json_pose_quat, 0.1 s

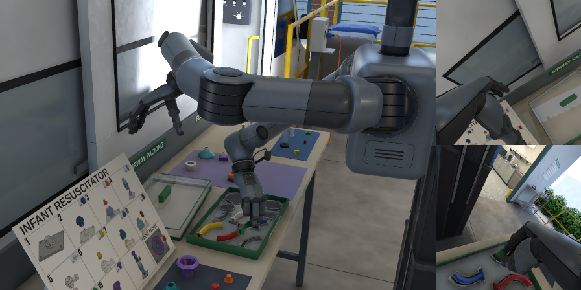R 346 -68 916, -2 5 -100, -48 87 5, 4, tips 17 36 124, 24 55 125, 6 57 124, -13 42 57. L 607 -8 1181, 0 0 -100, -100 0 0, 96, tips 17 13 122, 29 -106 123, 6 -107 125, -18 -107 121. Camera 185 1162 1624, 20 -91 -37, -97 -23 3
{"right": {"position": [0.346, -0.068, 0.916], "rotation": [0.005, 0.249, -0.968, -0.025], "gripper": 0.004, "thumb": [0.017, 0.036, 0.124], "index": [0.024, 0.055, 0.125], "middle": [0.006, 0.057, 0.124], "ring": [-0.013, 0.042, 0.057]}, "left": {"position": [0.607, -0.008, 1.181], "rotation": [0.000, -0.707, 0.707, 0.000], "gripper": 0.096, "thumb": [0.017, 0.013, 0.122], "index": [0.029, -0.106, 0.123], "middle": [0.006, -0.107, 0.125], "ring": [-0.018, -0.107, 0.121]}}

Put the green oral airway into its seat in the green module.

{"right": {"position": [0.344, -0.055, 0.904], "rotation": [0.010, 0.291, -0.956, -0.037], "gripper": 0.000, "thumb": [0.019, 0.053, 0.118], "index": [0.023, 0.045, 0.121], "middle": [0.006, 0.050, 0.121], "ring": [-0.013, 0.041, 0.057]}}
